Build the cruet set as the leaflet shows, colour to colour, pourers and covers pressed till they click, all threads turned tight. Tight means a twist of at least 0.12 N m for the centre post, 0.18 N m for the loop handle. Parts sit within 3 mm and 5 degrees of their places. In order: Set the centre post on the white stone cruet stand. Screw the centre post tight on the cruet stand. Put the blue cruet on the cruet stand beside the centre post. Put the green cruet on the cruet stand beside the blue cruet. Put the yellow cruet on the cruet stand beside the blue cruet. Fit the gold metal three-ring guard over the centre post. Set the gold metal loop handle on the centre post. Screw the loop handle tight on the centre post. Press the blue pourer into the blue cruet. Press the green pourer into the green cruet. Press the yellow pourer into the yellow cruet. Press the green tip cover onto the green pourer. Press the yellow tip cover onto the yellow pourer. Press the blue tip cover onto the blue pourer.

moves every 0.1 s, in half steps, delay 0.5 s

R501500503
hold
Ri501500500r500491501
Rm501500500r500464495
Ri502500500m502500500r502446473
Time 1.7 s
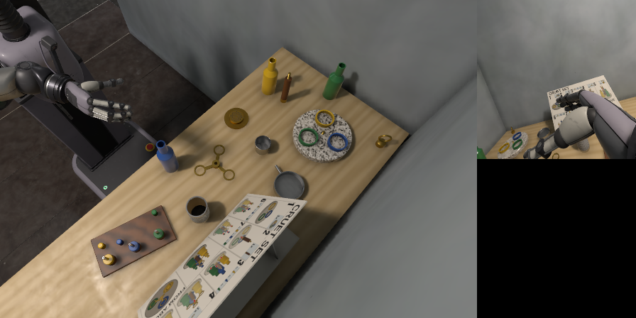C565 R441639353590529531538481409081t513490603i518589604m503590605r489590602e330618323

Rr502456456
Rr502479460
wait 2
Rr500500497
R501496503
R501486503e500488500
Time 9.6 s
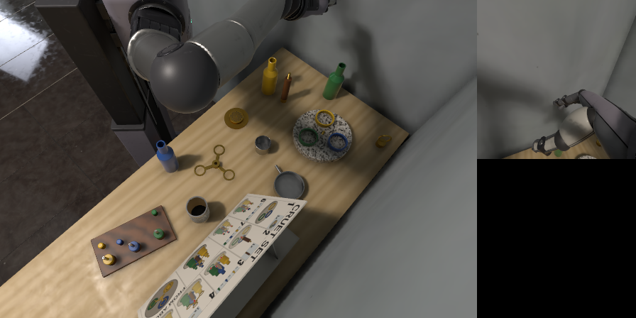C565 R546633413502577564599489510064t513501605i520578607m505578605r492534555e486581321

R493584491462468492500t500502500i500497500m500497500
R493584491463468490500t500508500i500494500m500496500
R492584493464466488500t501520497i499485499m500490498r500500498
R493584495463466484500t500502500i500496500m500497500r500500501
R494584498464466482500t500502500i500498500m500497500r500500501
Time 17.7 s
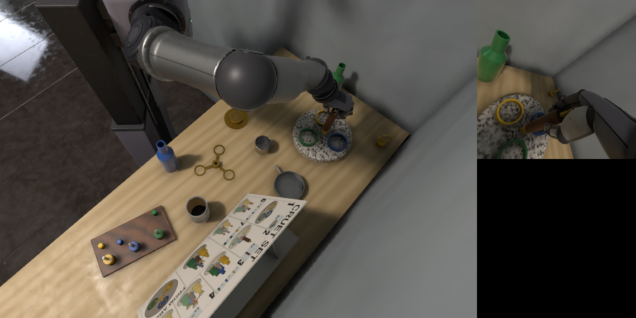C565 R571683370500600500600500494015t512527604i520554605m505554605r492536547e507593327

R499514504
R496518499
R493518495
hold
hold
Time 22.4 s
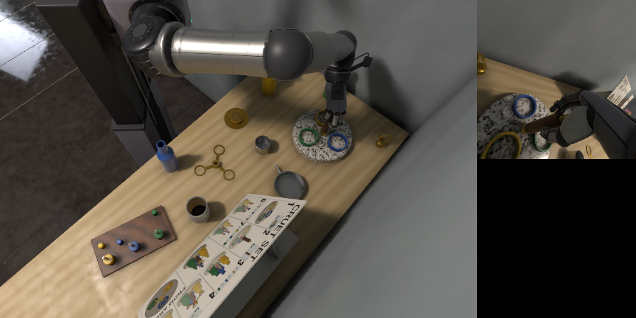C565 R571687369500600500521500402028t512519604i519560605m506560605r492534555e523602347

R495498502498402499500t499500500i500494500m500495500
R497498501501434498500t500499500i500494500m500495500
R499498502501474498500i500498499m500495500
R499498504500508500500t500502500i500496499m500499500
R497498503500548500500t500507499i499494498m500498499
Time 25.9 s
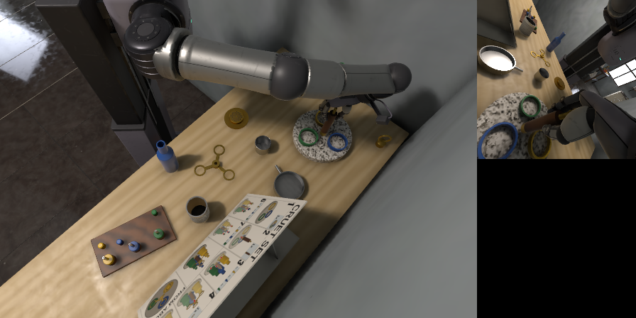C565 R570687370500600500401500514016t512523605i520553606m505552605r492537547e528620352

R497496503498350499500r500498506
R497496503500348500500i500500499r500499505
R497496503499350502500r500500504
R497498503499348502500
R497498503498350499500
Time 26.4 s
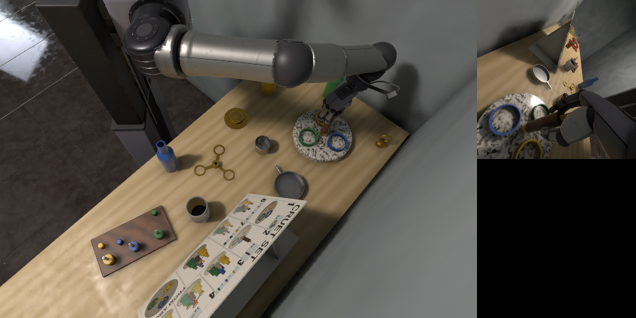C565 R571687370500600500426501433029t512518605i520560606m505559605r492535550e528613355

R497498503500348500500
R496498505500350500500
R496498505500350500500t500504500i500497500m500496500
R494498504500360500500t500505500i500496500m500495500
R494498504500374500500t500505500i500496500m500495500
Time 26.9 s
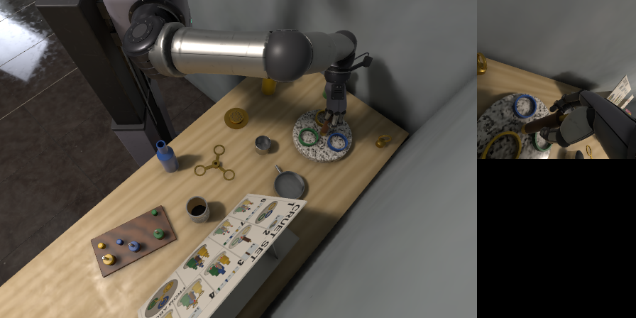C565 R571687370500600500521500402029t512519605i520560605m505560605r492534555e523602347

R497498503499404497500t500505500i500496500m500495500
R499498504501434498500t500502500i500496500m501495500e468504460
R499496502501474498500t500499500i500496500m501495500
R499498502500508500500i500495500m500500499
R499498502500548500500t500506499i500499500m500498499
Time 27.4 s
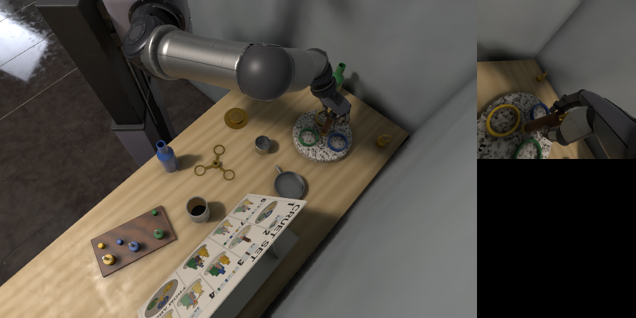C565 R571687370499600500593501464021t513522605i520556605m505556605r492534555e512596331

R499500504500582500500t501512497i499498499m499496498r500500498
R499498502500612500500i499497498m500495498
R499498502500632500500r500500497
R499498502498644499500t502511497i499495498m500494498e560526585
R499498502498650499500t502513497i499495499r500500498
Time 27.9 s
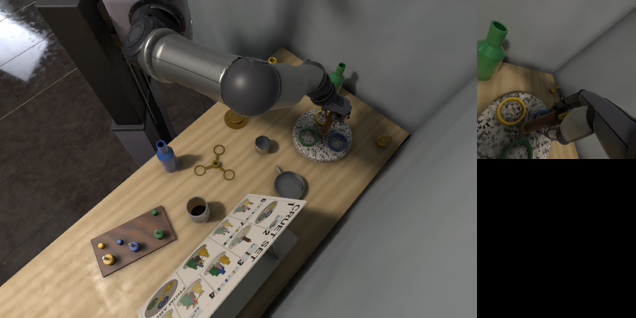C565 R571687370500600500598500481018t512522605i520553606m505553605r492534555e509597328

R499498502497652501500t503514496i499495499m500494498r500500498
R499498504499652502500t503515496r500500498
R499498504500652500500r500500498
R499498504500652500500r500500498
R499498502500652500500
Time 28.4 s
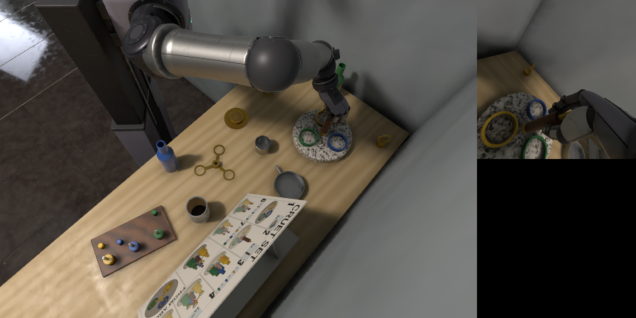C565 R571687370500600501550500413016t512524605i520552605m505551605r492534552e520600342

R499498502500652500500
R499498502500652500500m499493497r500501498
R500498500500652500500
R500498500500642500500
R500498500501626503500
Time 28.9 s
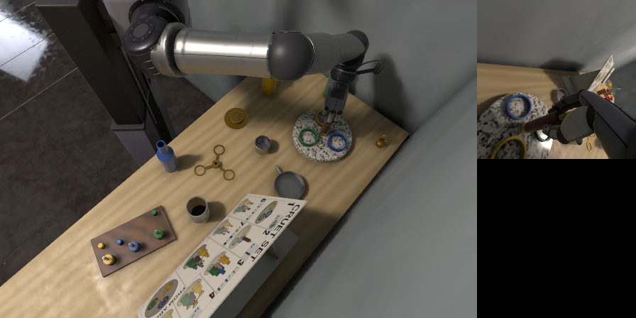C565 R570687370500600500450500413015t512524605i520552605m506552605r492534549e527610353

R498498499501598503500
R498498499500568500500t502510497i499495499m500495498r500501500
R498498499500528500500t501503499i500498499m500498499
R498498499500492500500t500499500i500501500m500501500r500499500
R499498502500452500500t500498500i500502500m500502500r500499500
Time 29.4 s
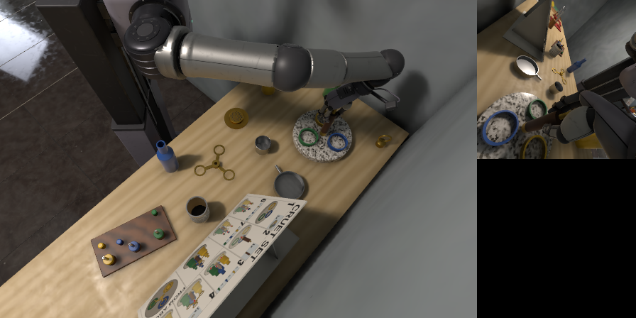C565 R571687370500600500400500495015t512525605i520553605m505552605r492535547e528619353

R499498502500418500500t500497500i500504500m500503500
R499498502501388498500t500496500i500505500m500504500
R497498501500368500500t501496500m500506500r500499504
R497498501498356499500m500504500r500500505
R497496503498352499500t501499500r500500506
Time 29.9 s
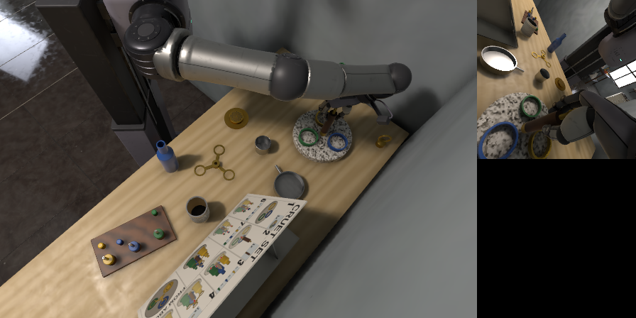C565 R571687370500600500401500513018t512523605i520554605m505554605r492535547e528620352

R497496501498350499500r500500505
R497496501500350500500
R497498503500348500500
R497498503499348502500
R497498503498348499500
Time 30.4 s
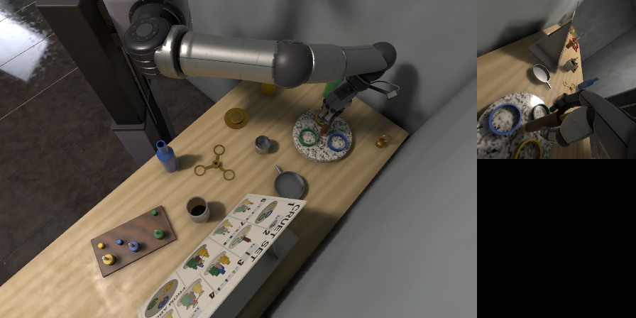C565 R571687370501600500426501433028t513519605i520559605m505560605r492534552e528614355

R496498505498350499500
R496498505500350500500
R496498505500352500500t500505500i500496500m501495500
R496498505500360500500t500506500i500495500
R496498505498374499500i500495500m500495500
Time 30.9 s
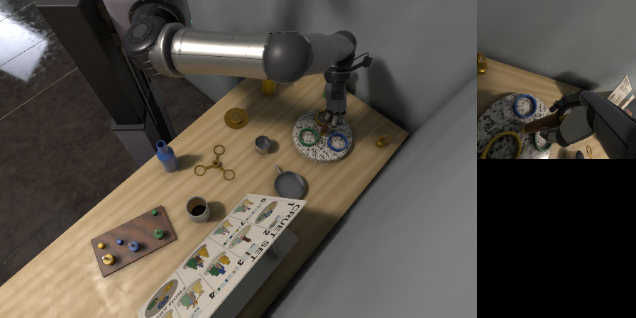C565 R571687370500600500521500402028t513519605i520559605m505560605r492534555e523602346

R497498503498402499500t500500499i500495500m500494500
R497498501501434498500t500499500i500495500m500494500
R499498502501474498500t500502500i500499500m500499500
R497498501500508500500t500508499i499498499m500498498e500506496
R497498503500548500500t501513497i499496498m500496497r500500498
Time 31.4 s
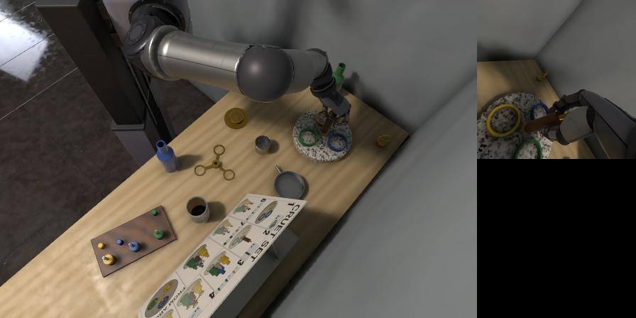C565 R571687370500600500593500464020t513523605i520555605m506555605r492534555e512597331

R499498504500582500500t500509498m500496498
R499498502500612500500t501509498i499494498m499494498r500500498
R499498502500632500500r500500498
R499498502500644500500t502511497i499494499r500500498
R499498502498650499500t503513496r500500498
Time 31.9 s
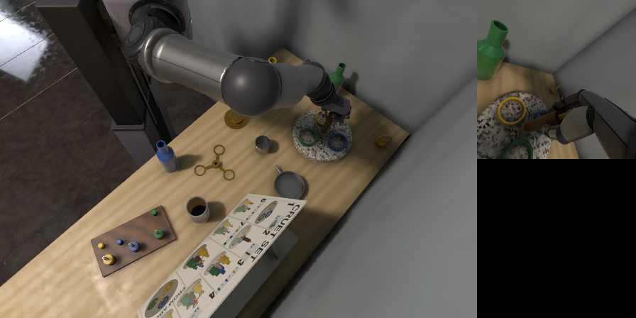C565 R570687370500600500598500482016t512524605i520554605m506553605r492534555e509597328

R499498502498652499500t503514496i499494498m500495498r500500498
R499498504497652501500r500500498
R499498504499652502500r500500498
R499498504500652500500r500501498
R499498502500652500500
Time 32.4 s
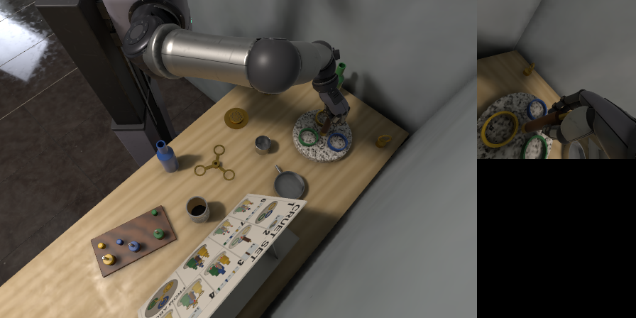C565 R571687370500600501549501413015t512524605i520552605m505551605r492534551e520600342

R499498502500652500500
R499496502500652500500r500501499
R500498500500650500500
R500498500500640500500
R498496499500626500500
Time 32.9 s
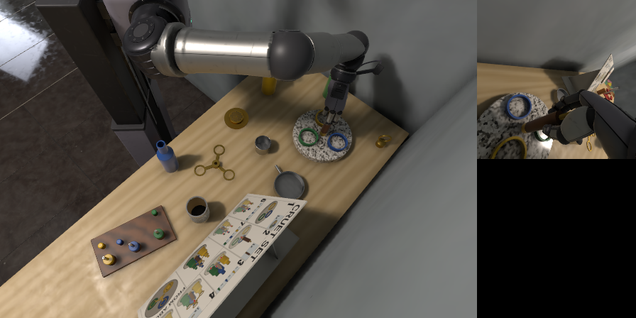C565 R571687370500600500450500414015t511524604i520552605m505552605r492535548e527610354

R498496499502598501500
R498496499502570501500
R498496499500540500500
hold
hold
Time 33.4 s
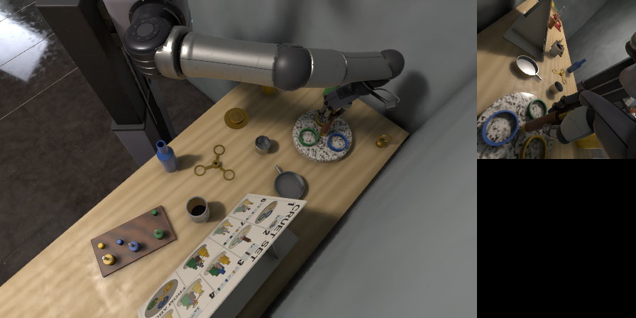C565 R571687370500600500400500495015t512525604i520553605m505552605r492536547e528619354

hold
hold
R497498501500488500500t503510497i499495498m500496498
R497498501500472500500t501503499i500498499m500498499
R497498501500444500500t500499500i500501500m500501500
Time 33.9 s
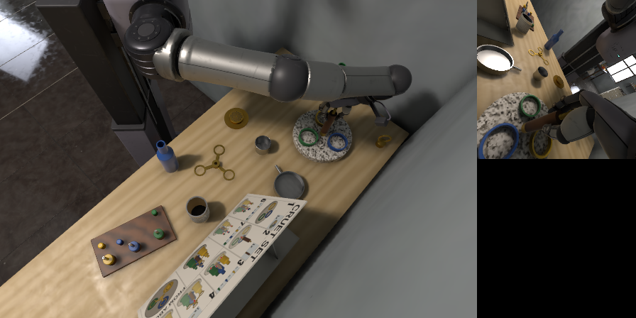C565 R571687370500600500403500526015t512525604i520553605m505552605r492536547e527620350

R497498501500416500500t500498500i500502500m500502500
R497498501500388500500t499497500i500503500m500504500
R499498502500368500500t500496500i500504500m500504500
R499498504498356499500t500495500i500504500m500505500r500499503
R499498502498352499500t500497500i500503500r500498505
R497496501498350499500t500499500m501502500r500498506
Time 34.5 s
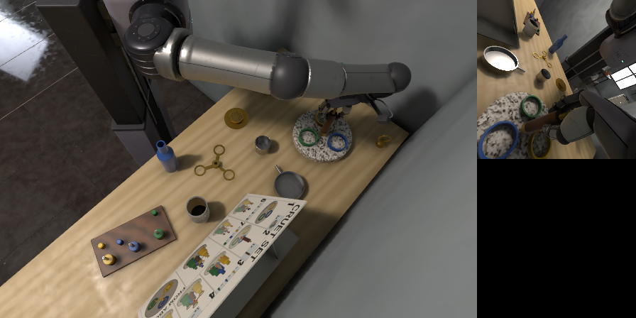C565 R571687370500600500400500508018t512523605i520554605m505553605r492536547e528620353

R497496501499350502500r500499505
R497496503499348502500t501501500
R497498503499348502500r500500502
R497498503500348500500
R496498505500350500500
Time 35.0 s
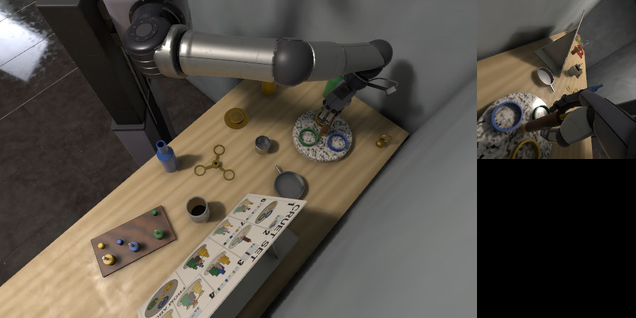C565 R571688370501600500433501425028t512518605i520559605m505559605r492534551e527611354

R496498505500350500500
R496498505500352500500t500504500i500497500m500496500e440478409
R494498504500360500500t500505500i500496500m500495500
R494498504501374498500t500505500m500495500
R497496503499402497500t499500500i500496500m500495500
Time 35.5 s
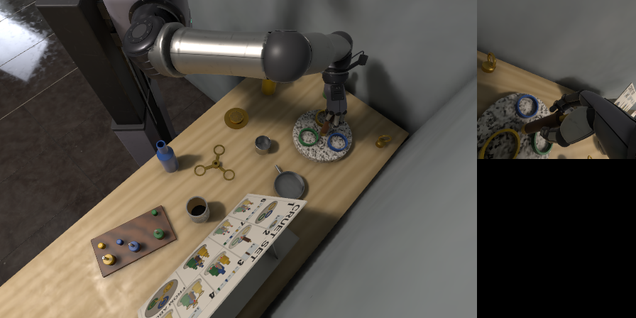C565 R571687370500600500531500405027t513519604i520559605m506559605r492534555e521600344

R499498502501434498500t500499500i500496500m500495500
R499498502500474500500i500496500m500499500
R499498504500508500500t500503499i499500500m500498499
R497498503500548500500t500508498i499499499m500497498r500500499
R499498504500582500500t501511498i499497499m500495498r500500497e538508542
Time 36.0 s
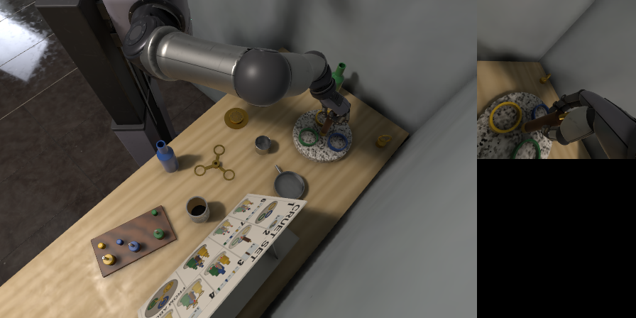C565 R570687370499600500596501471019t513523605i520555605m506554605r492534555e510597328

R499498502500612500500t501509498
R499498502500632500500t502509498i499495499m499494498
R499498502498644499500t502511497m499494497r500500498
R499498504498650499500r500500498
R499498504498652499500t502512497r500500498
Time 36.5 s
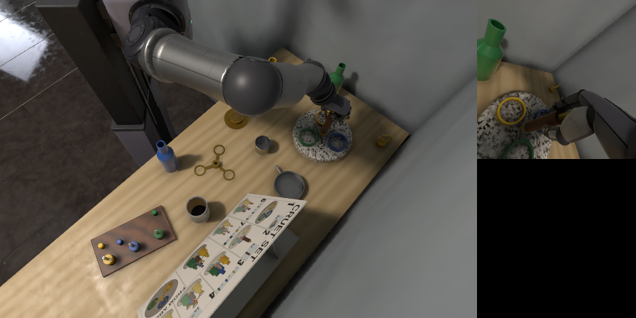C565 R571687370500600500597500476017t512524604i520554605m506553605r492534555e511597329

R499498504498654499500m500495498r500500498
R499498502499654502500
R499498504499654502500r500500498
R499498502500652500500
R499498502500652500500
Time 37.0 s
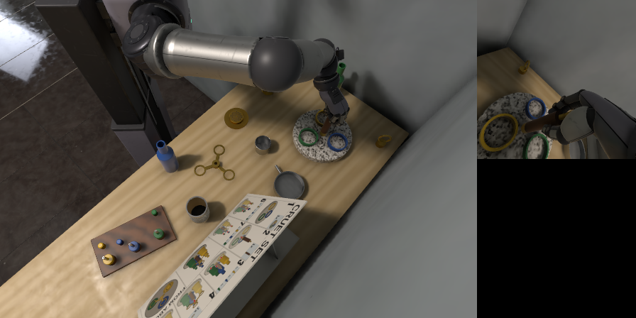C565 R571687370500600501541501409016t512524604i519553605m505551605r492534551e522601345

R499498502500652500500r500501499
R499498502500650500500
R497498501499642502500
R498498499499626502500
R498498499501598503500i500495498r500501499
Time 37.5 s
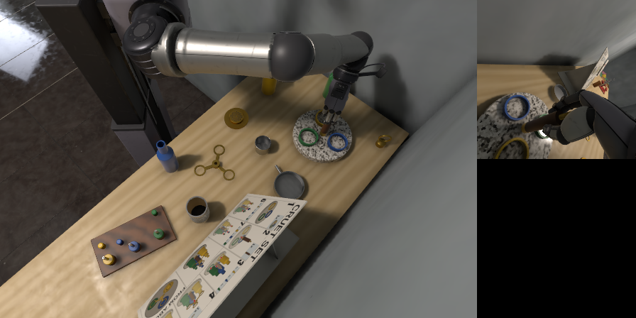C565 R571687370500600500441501419015t511525604i519553605m505552605r492534549e528612355

R498496499502566501500t502508498i500496499m500496499
R497498501500528500500t501503499i500499499m500498499r499500500
R497498501500494500500t500499500i499501500m500501500r500499501
R497498501500452500500t500498500i499503500m500502500
R499498502500418500500t500497500i500504500m500503500
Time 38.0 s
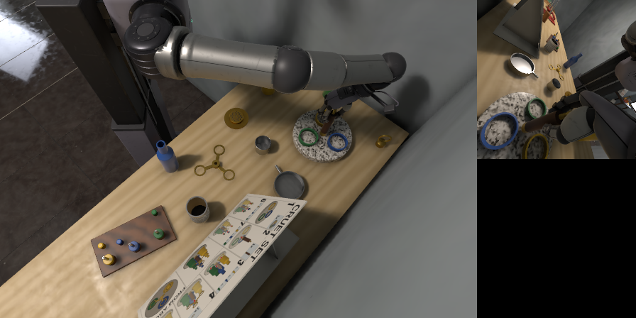C565 R571687370500600500400500502015t512525604i519553605m505552605r492535548e528620352

R499498502500388500500t500496500i500505500m500504500
R499498502498368499500t501496500m500505500r500500503
R497498503498356499500t501498500r500499505
R497496501498352499500
R497496501500350500500r500500504
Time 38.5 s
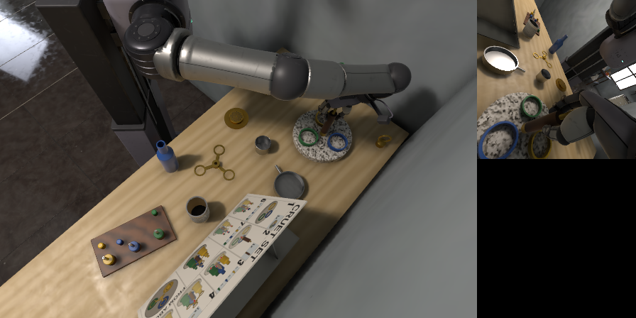C565 R571687370500600500400500508020t512523604i519555605m505554605r492534548e528620353

R497496501500350500500r500500503
R497498503500348500500
R497498503500348500500
R497498503497348501500
R496498505498350499500
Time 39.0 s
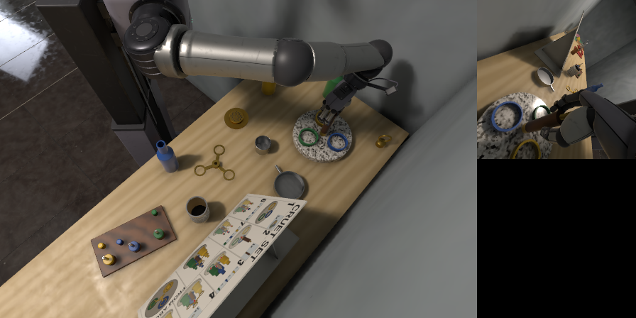C565 R571688370501600500433500425028t512519604i519559605m505559605r492533553e527612354

R496498505498350499500e448470416
R496498505500352500500t500504500i501497500m500495500
R494498504500360500500t500505500i501496500
R494498504500374500500m500495500
R497498503500402500500t500499500i500496500m500494500
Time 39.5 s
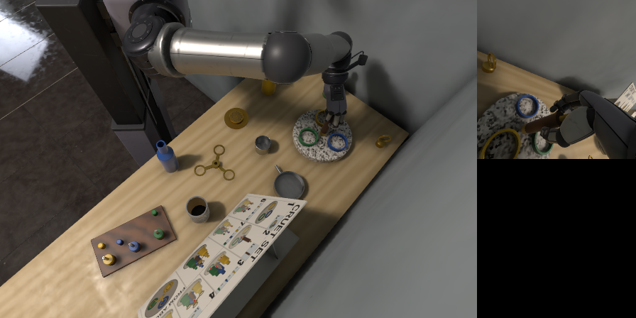C565 R571688370500600500531500405028t512519604i519559605m505560605r492534555e521601344

R499498504500434500500t500498500i500496500m500495500
R499498502500472500500i500496500m500499499
R499498504500508500500t500501500i499500500m500498499
R499498504500548500500t501506499i499499500m500496499e519508518
R499498504500582500500t501511498i499497499m500494498r500500498
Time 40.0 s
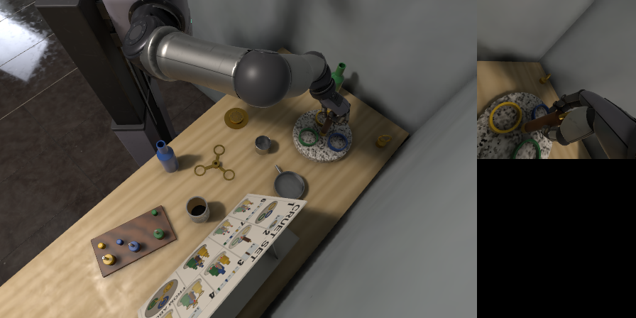C565 R570688370500600500596500471020t513523604i520556605m505555606r492534555e510598328

R499498502500612500500t501513497i499495498m500492497
R497498501498634499500r500500497
R497498501498646499500t501512497i499495499m500492497
R497498501498650499500r500500498
R497498503498650499500r500500498
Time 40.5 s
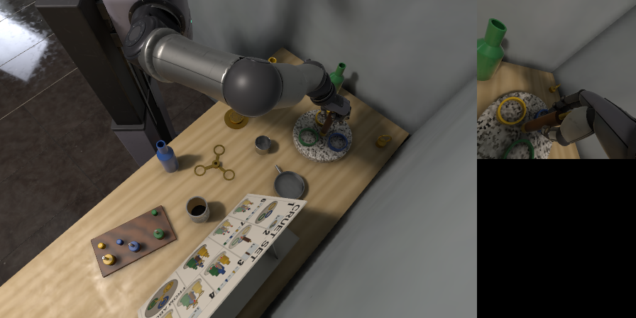C565 R571687370500600500597500477018t513523604i520554605m505552606r492534555e511598329

R497498503498650499500t502513496i500496499r500500498
R497498503500652500500
R499498504500652500500r500500498
R499498504499652502500
R499498504499652502500
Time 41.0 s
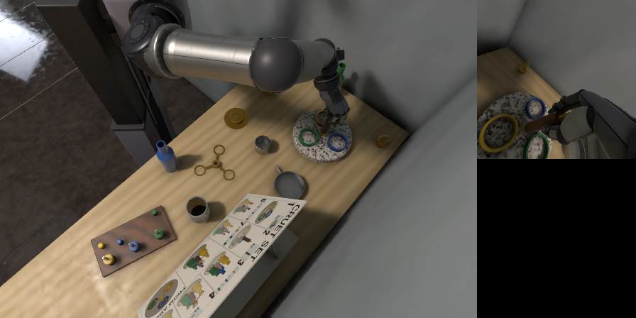C565 R571687370500600501540501408016t512523604i519552605m505551606r492534552e522602345

R499498502500650500500r500501499
R499498502500648500500
R499498502500640500500
R499498502500626500500
R500498500500598500500m499491496r500501499
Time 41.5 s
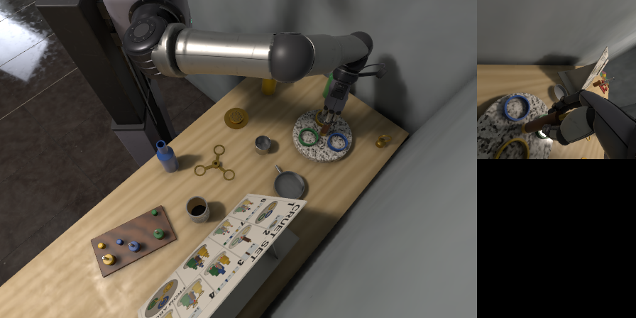C565 R570688370500600500441500420015t512524604i520552605m506552606r492534549e528613355

R500498500500568500500t502511497m499492496
R499496502500538500500t502512497m499491496
Rr500501499
Rt502511497m500492497
Rt502509498i499496499
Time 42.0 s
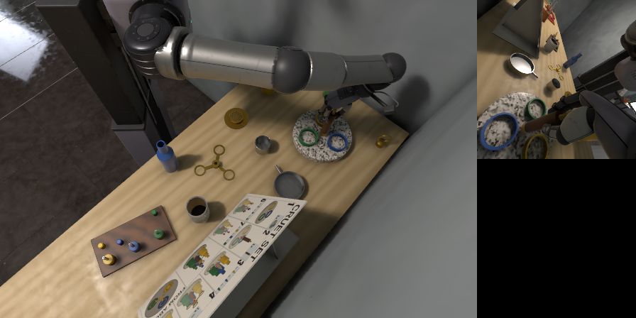C565 R571688370500600500400500503015t513524604i520552605m506552606r492535548e528620352

Rt501508498i499497499m500493497
hold
Rt501507498m500495498
R497498501500490500500t500502500i500499500m500498500
R499498502500474500500t500499500i500501500m500501500
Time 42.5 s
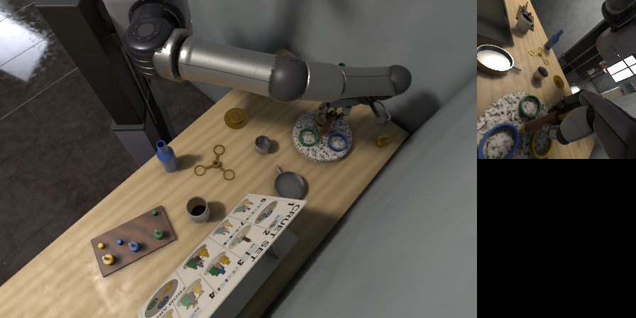C565 R571688370500600500403500525015t513524604i520553605m505552606r492536547e527621350

R499500502500444500500t500498500i500502500m500502500
R499500502500416500500t500497500i500503500m500503500
R497500501500388500500t500496500i500504500m500504500
R497498501498368499500i500504500m500507499r500499504
R497498501498356499500i500503500m500505499r500497505
R497496501498352499500m500503499r500498506
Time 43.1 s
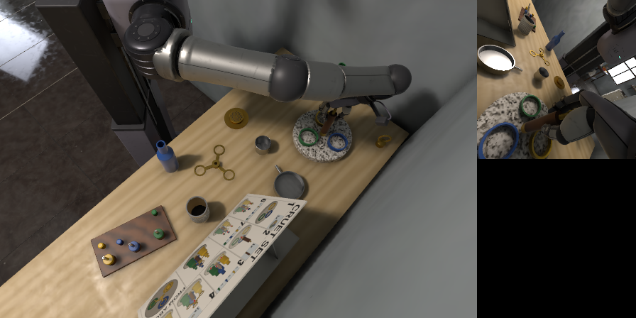C565 R571687370500600500402500518018t513523605i520554606m505553606r492536547e528621352

R497496501500350500500r500499505
R497496501499350502500t499500500r500500504
R497498503499348502500m500499500
R497498503498348499500
R496498505500348500500
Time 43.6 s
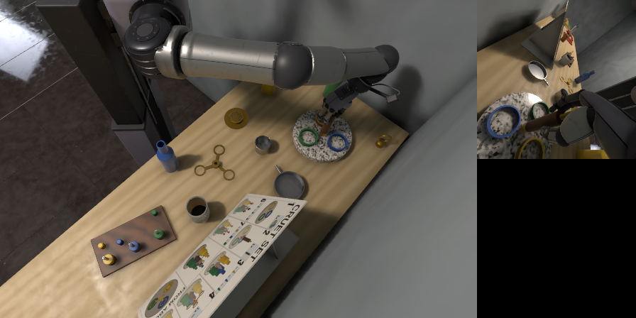C565 R571688370501600500419501441028t513519604i520559605m505560605r492534550e528614355

R496498505500350500500
R496498505500350500500e448470416
R496498505500352500500t500504500i500495500m500496500
R494498504498360499500t500505500i500494500m500495500
R495498502498374499500t500505500i500494500
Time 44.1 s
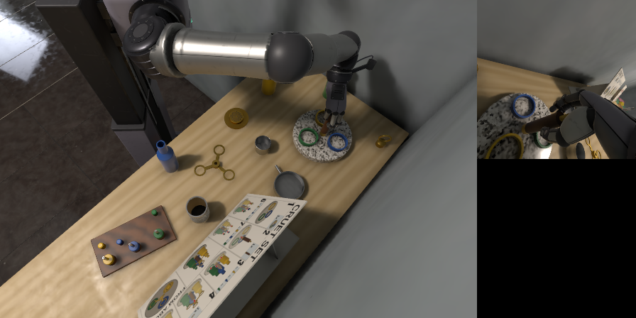C565 R571688370500600500511500401028t512519604i520559605m505559605r492534555e523603346

R497498503499402497500t500502500i500494500m500495500
R499498502501434498500t500499500i500494500m500495500e468502460
R499498502500472500500i500499500m500495500
R499498502500508500500t500505499i499497499m500500499
R497498503500548500500t501510498i499495498m500498498r500500499
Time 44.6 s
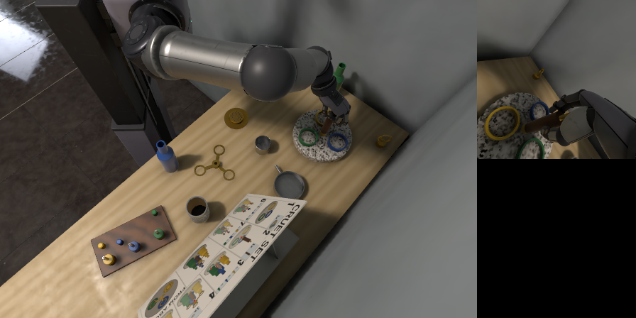C565 R571688370500600500590500456021t512522605i520555606m505556605r492534555e512598330

R497498503500582500500t501513497i499493498m500496498r500500497
R499498502500612500500t502511497m500495498
R499498502500634500500t502511497i498492497m500494498e558516578
R499498502500644500500t503512497r500500498
R499498504498650499500t503513496r500500498
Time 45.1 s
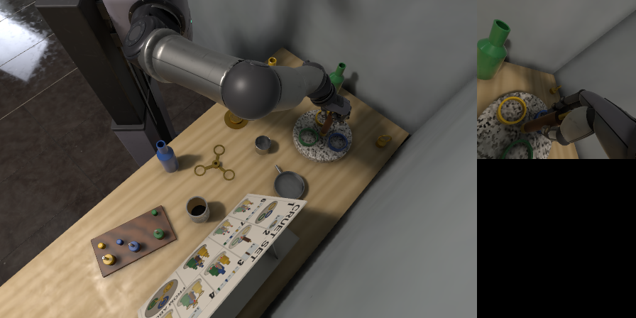C565 R571688370500600500599500486017t512523605i520552606m505552605r492534555e510598327

R497498503498652499500t503514496r500500498
R497498503498652499500r500500498
R499498504500652500500
R499498504500652500500t504514496r500500498
R499498504500652500500
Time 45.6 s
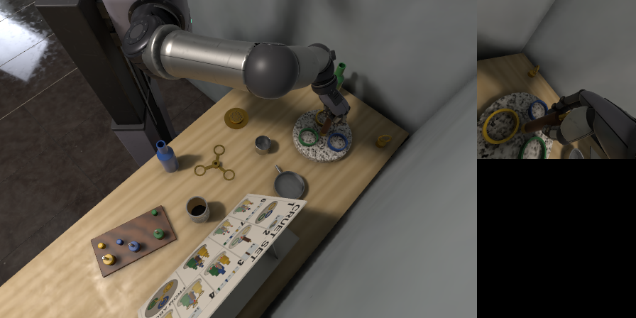C565 R571688370500600501558501419015t511523605i520551605m505551605r492534552e520601341

R499498504500652500500
R499496502502652501500r500501499
R499496502502650501500
R499496502502640501500
R500496500500626500500
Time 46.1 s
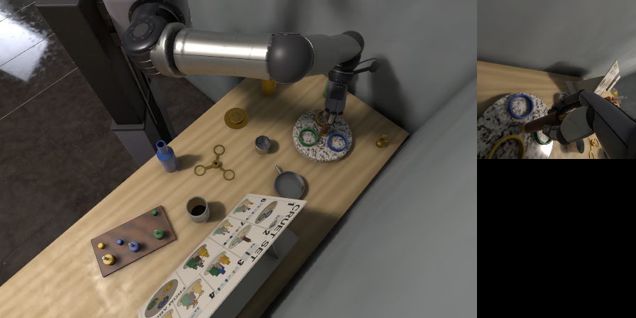C565 R571688370501600500459500409015t511524604i520551605m505551605r492534549e527611353

R500496500499598502500r500501499
R500496500500566500500t502510498i499494499m500496499
R499498502500528500500t501503499i500498499m500499499r499500500
R499498502500492500500t500499500i500501500m500501500r500499501
R499498502500452500500t500498500i500502500m500502500
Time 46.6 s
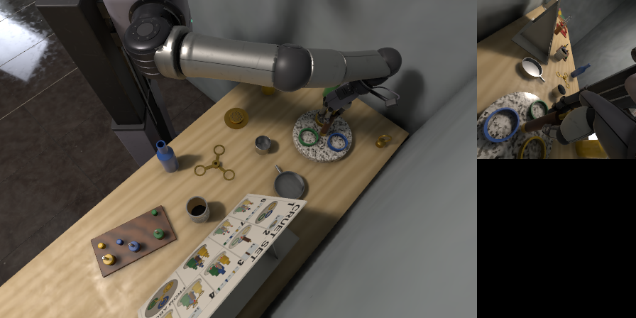C565 R570688370500600500401501487015t512524604i520552605m505552605r492535548e528620353

R499498502500418500500t500497500i500503500m500503500
R497498501500388500500t500495500i500504500m500504500
R497498501500368500500t500496500i500505500m500505500r500499503
R497498501498356499500r500499505
R497498501498352499500
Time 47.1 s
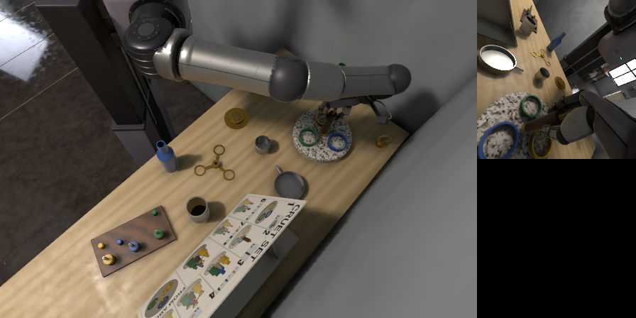C565 R571688370500600500401500517018t512523604i521554606m505553605r491535547e528621352

R497498501498350499500t501500500r500500504
R497496501500348500500r500500503
R497496503499348502500
R497496503499350502500
R496498505498350499500r500500501
